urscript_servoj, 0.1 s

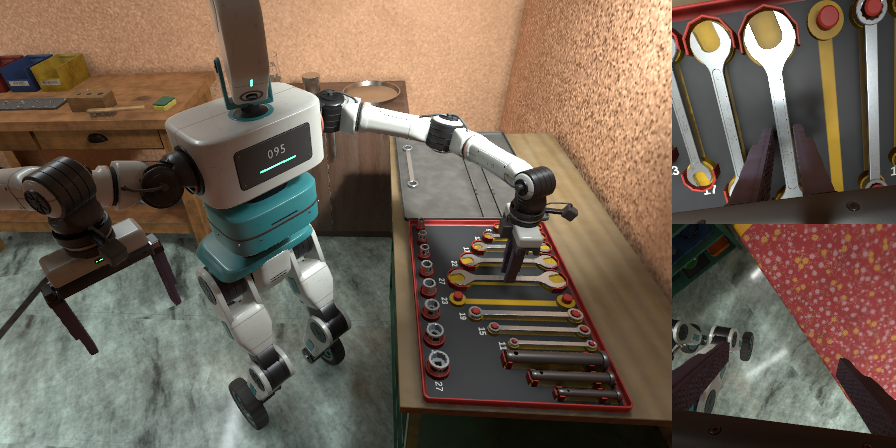R joints 19 112 6 116 -59 102 -153, 299 -411 258, 0 0 -100, 0 -100 0, 128. L joints 79 37 -72 61 -103 95 65, 590 320 42, 0 0 -100, 68 -73 0, 23. Torso joints 342. Base. Camera 860 -439 787, -60 50 -63, 67 74 -5
servoj([0.3271, 1.9563, 0.0985, 2.0293, -1.0369, 1.7781, -2.6718]) # right
rq_move(0) # right
servoj([1.3712, 0.6459, -1.2645, 1.0577, -1.7985, 1.6510, 1.1264]) # left
rq_move(209) # left
set_torso([0.342])
set_base([0.000, 0.000, 0.0000])

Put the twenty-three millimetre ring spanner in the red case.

servoj([1.4105, 0.6695, -1.2525, 1.0955, -1.7814, 1.7036, 1.1270]) # left
